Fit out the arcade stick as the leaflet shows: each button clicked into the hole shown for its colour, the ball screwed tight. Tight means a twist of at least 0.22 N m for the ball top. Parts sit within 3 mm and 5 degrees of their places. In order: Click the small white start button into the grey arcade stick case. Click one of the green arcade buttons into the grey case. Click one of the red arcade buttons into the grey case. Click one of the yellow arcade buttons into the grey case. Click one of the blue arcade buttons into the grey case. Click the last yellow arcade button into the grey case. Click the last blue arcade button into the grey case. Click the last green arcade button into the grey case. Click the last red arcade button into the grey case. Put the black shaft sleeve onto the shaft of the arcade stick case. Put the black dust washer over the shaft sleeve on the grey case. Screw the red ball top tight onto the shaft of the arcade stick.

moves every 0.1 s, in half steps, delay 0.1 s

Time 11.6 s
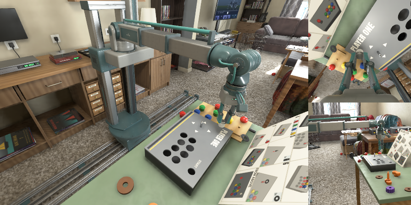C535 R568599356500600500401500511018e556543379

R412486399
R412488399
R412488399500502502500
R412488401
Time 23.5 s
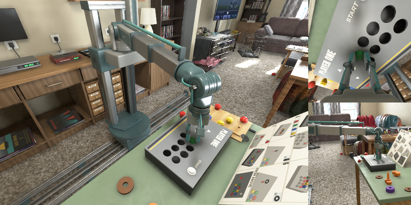C535 R539613346500600500401500514024e528555369

hold
R500496500500500500515
R500496500500500500506
hold
hold
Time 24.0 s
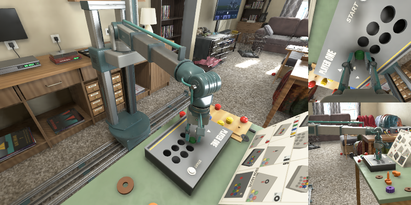C535 R539612346500600500401500515031e528555369

hold
hold
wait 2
R500480502
R501460506
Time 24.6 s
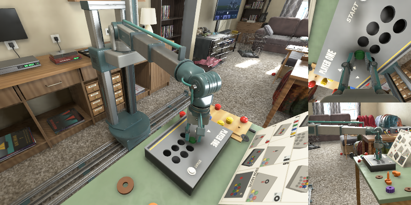C535 R539612346500600500401500514030e528555369

R501442526500498500500
R499438551500496500508
R500450586500494500500
R500470610500494500500
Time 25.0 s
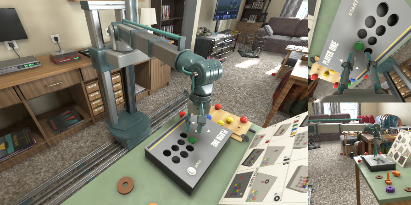C535 R539603352500600500401500513031e528547373

R501488624500494500500
R502496628
R500498630500496500500
R500502630502494500500
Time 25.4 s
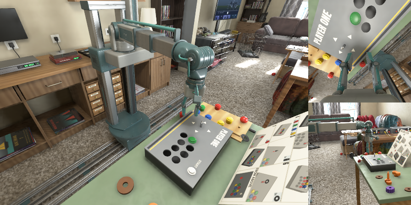C535 R539600373500600499400500510038e527544392

R501516626
R502532618502494500500
R501552589
R501562559500496500500
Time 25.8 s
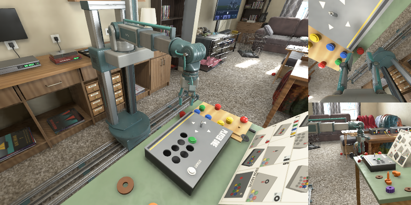C535 R540603395500600500400500507038e526546414

R499560529
R500550510
R501532504
R500518500
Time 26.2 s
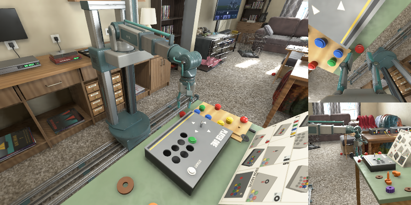C535 R540613400500600500400500505038e525554421

hold
R500504500
hold
hold
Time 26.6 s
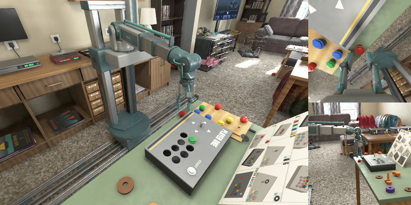C535 R540615400500600500400500505038e525556421

hold
R500520500
R500538498
R500544498
R500534498
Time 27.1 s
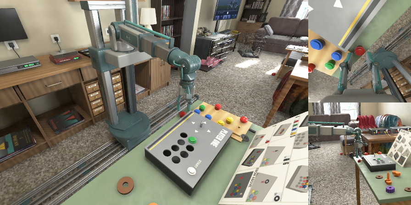C535 R540618400500600500400500505038e525559421

R500520500
hold
hold
R500498500500500500474
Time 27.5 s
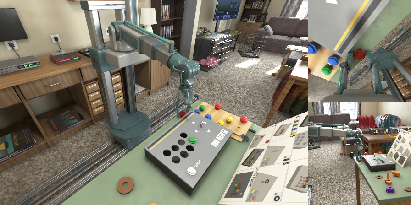C535 R540623400500600500400500505038e525563421

hold
R500500500
hold
hold
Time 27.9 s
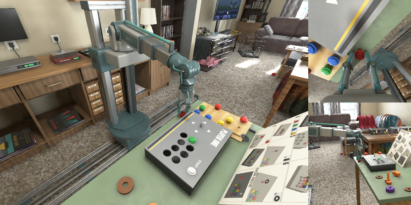C535 R540622400500600500400500505025e525563421

hold
hold
hold
R500480500
R500456500
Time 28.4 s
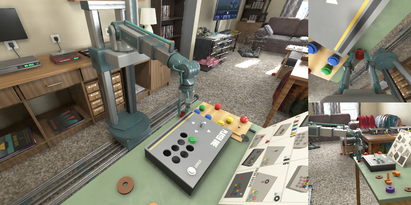C535 R540622400500600500400500505024e525563421

R500424500500502500500
R499404496
R499394472500504500500
R495398442500504500500
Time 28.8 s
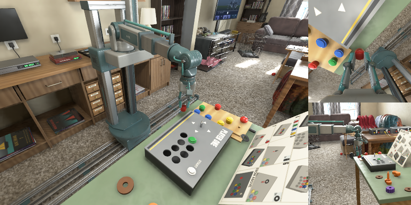C535 R540609400500600500400500506024e525554421

R494424405500506502500
R492454379
R491480365500504500500
R490490359500504500500
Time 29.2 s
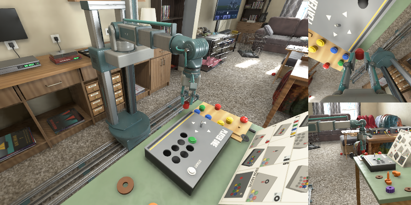C535 R539597384500600500400500509024e526541408

R490494359500504500500
R490496359500506500500
R490500359
R489504364498504500500
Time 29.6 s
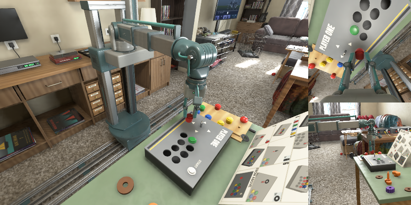C535 R537596359500600501401500512024e525540384

R490518384498504500500
R493532410
R496540446
R497540472
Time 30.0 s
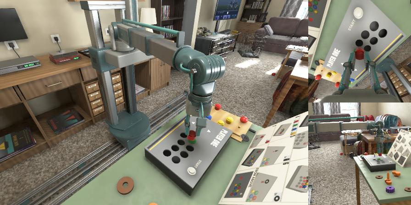C535 R535599340500600500401500514024e525542363

R499530492
R500518498
hold
hold
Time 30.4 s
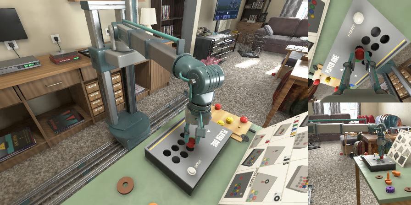C535 R535604337500600500401500514024e525547360

hold
R502510500
R502522500
R500532500
R500536500
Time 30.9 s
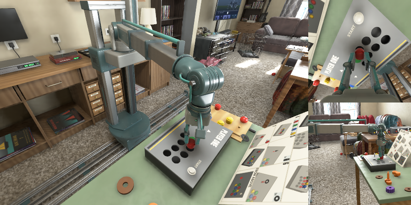C535 R535605337500600500401500514024e525549360

R500536500
R500534500
R500530500
R500522502
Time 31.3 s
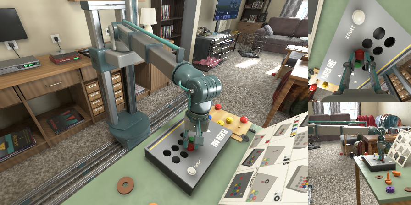C535 R535612337500600500401500514024e525554360

R500508500
R500498500
R500496500
hold
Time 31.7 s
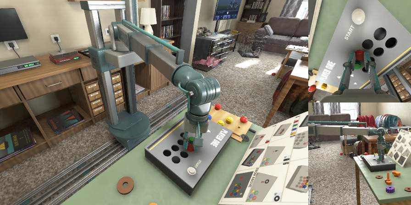C535 R535613337500600500401500514024e525555360

hold
R500496500500500500514
R500496500500500500506
hold
hold
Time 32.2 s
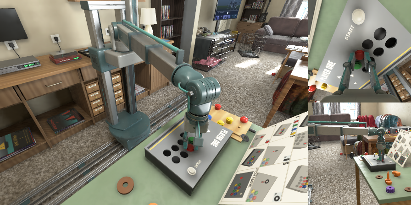C535 R535612337500600500401500514028e525555360

hold
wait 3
R500482502
R505462503
R517442515
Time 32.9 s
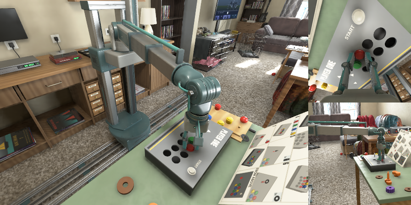C535 R535612337500600500401500514030e525554360

R534438530500500500508
R557450552
R574468569
R588486579
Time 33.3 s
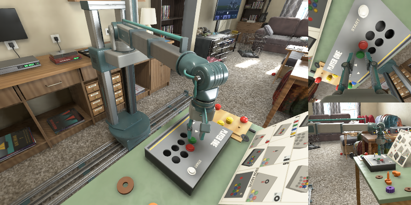C535 R540602342500600500401500514031e529545365

R591494583
R591500583
R591500583
R593502582
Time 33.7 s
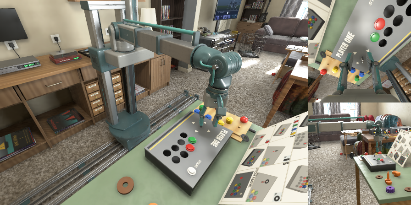C535 R556600356500600500401500514038e543544378

R593504582
R590512581
R586522577
R569540562
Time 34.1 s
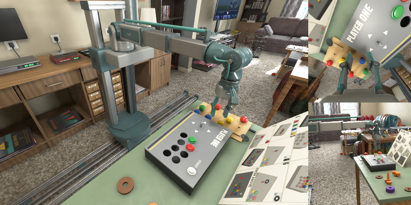C535 R572601370500600500401500514038e557544390

R547552544
R525554524
R512546510
R505530503
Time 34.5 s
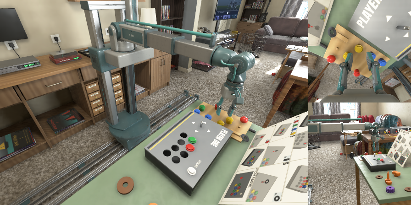C535 R581609379500600500401500514038e565551398

R500520500
hold
hold
hold
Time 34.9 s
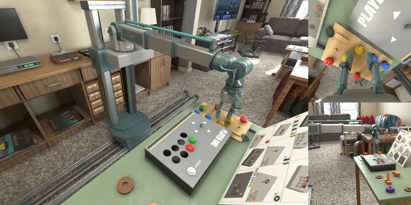C535 R582613380500600500401500514038e566555399

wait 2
R500520500
R500538500
R500544500
R500534500
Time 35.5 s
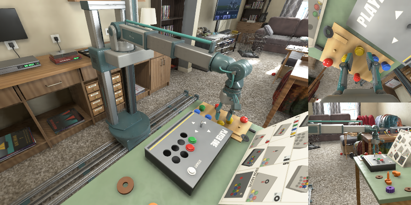C535 R582616380500600500401500514038e565558398

R500520500
hold
hold
R500500500500500500474
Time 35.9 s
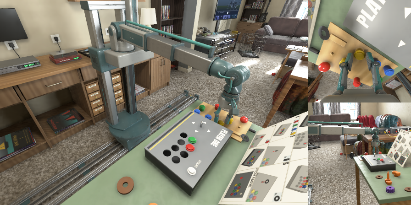C535 R582620380500600500401500514038e566562398

hold
hold
hold
hold
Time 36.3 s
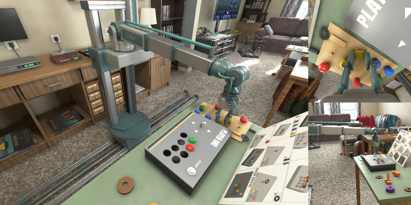C535 R582620380500600500401500514024e566562398

hold
hold
hold
R500480500
R500456500
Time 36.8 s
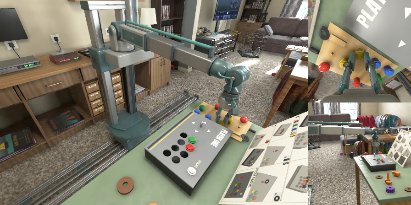C535 R582620380500600500401500514024e566562398

R498424498
R495406495
R478396480
R458402461
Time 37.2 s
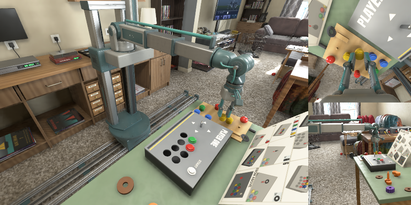C535 R581607379500600500401500514024e565552398

R431426438
R414454421
R402478411
R399488407
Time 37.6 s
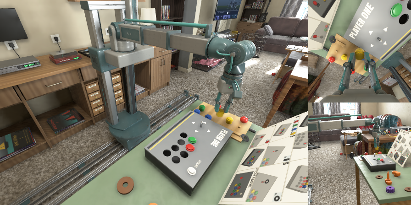C535 R569595368500600500401500514024e556540390

R399492407
R399494407
R399494407
R399494407
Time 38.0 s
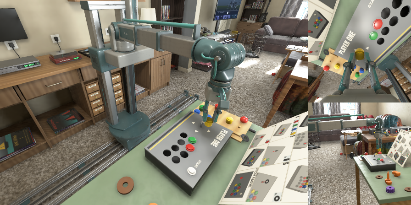C535 R552594352500600500401500514024e541538375

R399500407
R404510410
R419530426
R441548448
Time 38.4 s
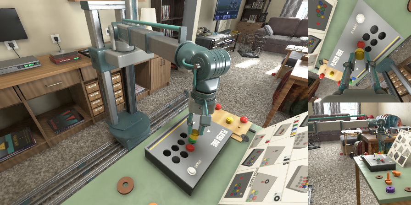C535 R534594336500600500401500514024e526538360

R468552471
R485548486
R497532496
R500518500
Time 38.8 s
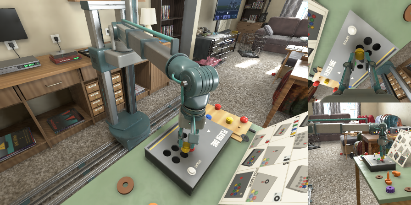C535 R528603331500600500401500514024e519545354

hold
hold
hold
R500512500
R500522500
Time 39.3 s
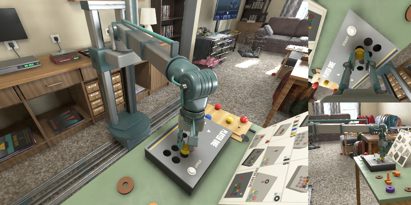C535 R528604331500600500401500514024e519547354

R500532500
R500534500
R500536500
R500536500
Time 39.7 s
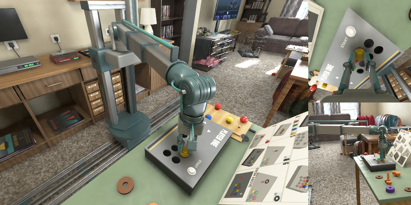C535 R528609331500600500401500514024e519551354

R500532500
R500524500
R500508500
R500498500
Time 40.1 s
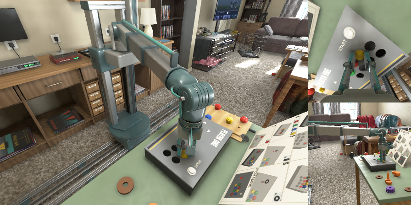C535 R528613331500600500401500514024e519555354

R500496502
hold
hold
R500496502500500500514
R500496500500500500506
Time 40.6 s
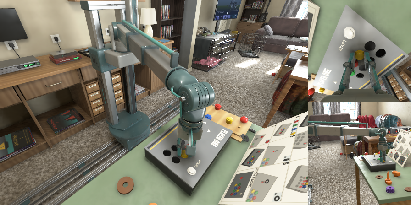C535 R528613331500600500401500514024e519555354

hold
hold
hold
hold
hold
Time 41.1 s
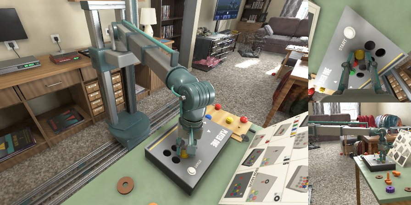C535 R528612331499600500401499514030e519555354

hold
R500478502
R503458507
R517438525
R534438549500500500508
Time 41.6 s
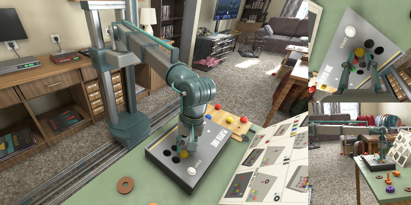C535 R529608331500600500401500514030e519552354

R555452577
R568472599
R576488612
R579496615
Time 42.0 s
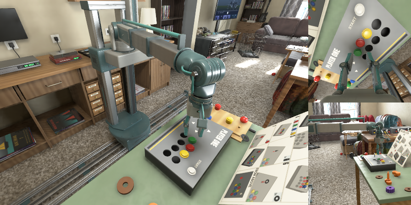C535 R538600345499600500401500514038e526544365

R581500615
R581500615
R581500615
R579502615
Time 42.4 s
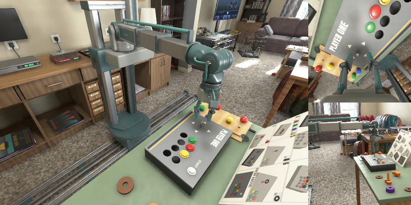C535 R552600365499600500401499514038e538544384

R579510615
R576520610
R561538588
R542554561
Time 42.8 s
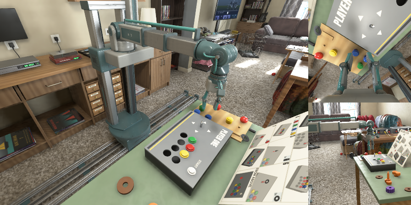C535 R566602385499600500401499514038e550545403

R522558532
R511550514
R503530504
R500518500
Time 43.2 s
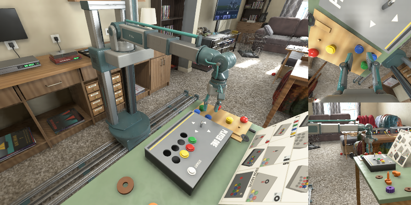C535 R570611391499600500401499514038e554553410

R500508500
hold
hold
hold
R500520500
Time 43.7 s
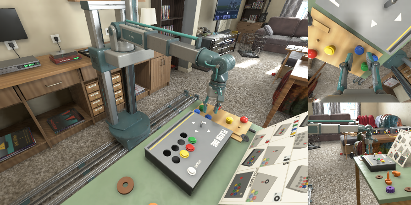C535 R570613391500600500401500514038e554555410

R502538500
R502544500
R502536500
R500520500
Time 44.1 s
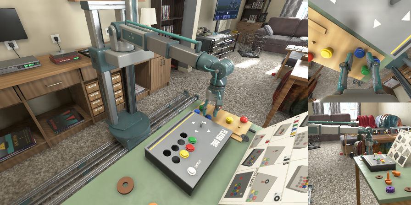C535 R571619391499600500401499514038e555559410

hold
hold
R500500500500500498474
hold
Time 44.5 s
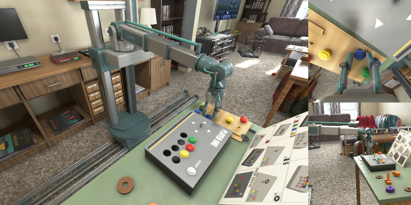C535 R571620391500600500401500514038e555561410

hold
hold
hold
hold
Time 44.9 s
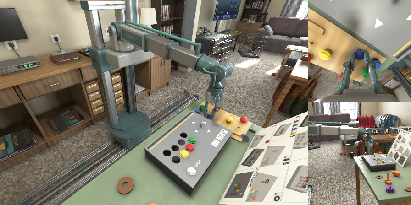C535 R571620391500600500401500514024e554561410

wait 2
R500480500
R500456500
R498426500
R495408497
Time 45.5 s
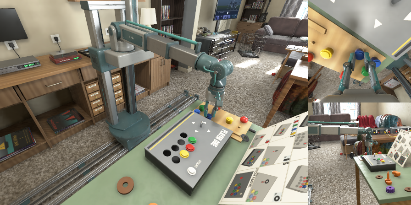C535 R571617391500600500401500514024e554559410

R483398477
R467402455
R446426429
R430454409
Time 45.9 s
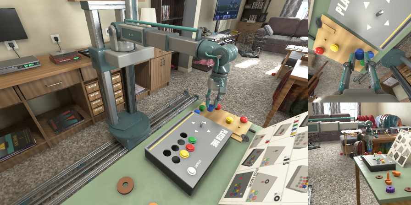C535 R568601388500600500401500514024e552544407

R422478397
R418488391
R419492393
R419494393
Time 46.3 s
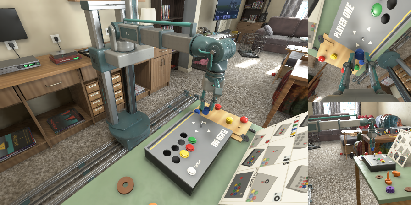C535 R555594371501600500401501514024e541539392

R419494393
R416494392
R417494394
R417496394
